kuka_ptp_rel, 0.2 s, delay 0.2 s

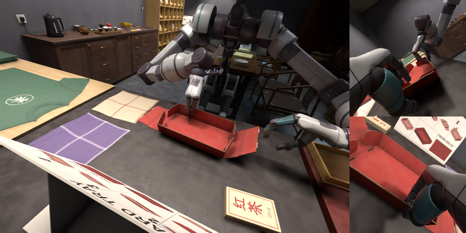R joints 70 32 -51 129 23 -105 62, 617 -53 862, -1 0 -100, 100 -3 -1, 0, tips 20 44 152, 26 61 153, 8 61 153. L joints 79 51 -42 76 133 -85 -82, 734 287 922, -5 -56 -83, 7 82 -56, 47, tips 21 -24 153, 30 -92 155, 6 -91 155. Torso joints 396. Base. Camera 1273 85 1271, -78 -27 -56, -38 92 10

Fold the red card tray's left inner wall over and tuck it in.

R: SET_middle({middle_x 0.1, middle_y 0.1, middle_z 0.1})
L: PTP_REL {A1 -0.76, A2 -0.43, A3 0.04, A4 -0.51, A5 -0.41, A6 0.11, A7 -0.89}
L: GRIP(47.3)
